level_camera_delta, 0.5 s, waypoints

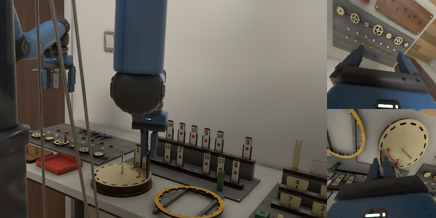R -23 348 962, 0 100 1, -98 0 17, 16. L -379 231 1298, 0 100 0, -95 0 31, 94. Base. Camera 455, 1 22 98, 100 -6 0

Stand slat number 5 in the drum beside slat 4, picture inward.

R542428537499470500500 L500500500 B500500500
